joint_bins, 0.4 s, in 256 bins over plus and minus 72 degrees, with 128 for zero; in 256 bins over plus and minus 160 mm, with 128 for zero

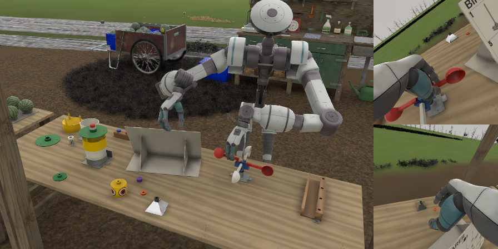R joints 58 57 -23 111 40 -90 79, 746 -421 341, 26 27 -93, 70 -71 -1, 50, tips 21 23 153, 30 93 154, 6 93 154. L joints 79 22 -84 114 24 -84 78, 605 -135 121, 4 -5 -100, -98 20 -5, 6, tips 22 -45 153, 31 -71 154, 6 -72 154. Torso joints 508. Base. Camera 2161 -46 1085, -87 -19 -45, -22 98 1

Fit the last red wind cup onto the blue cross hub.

128 128 128 128 128 128 128 108 128 128 128 128 128 128 128 128 128 127 128 127 127 127 130 129 0 128 128 128 128 128 128 128 128 128 129 128 128 128
